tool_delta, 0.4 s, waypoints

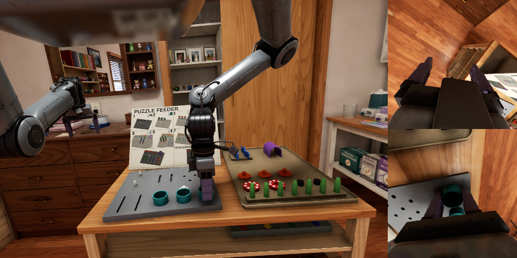R 13 321 516, 0 100 0, 6 0 -100, 45. L -498 167 803, -11 96 28, 93 -1 38, 94. Base. Camera 361, -2 23 97, 100 8 0

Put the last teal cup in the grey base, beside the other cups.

R500500505500500500515 L500500500 B500500500
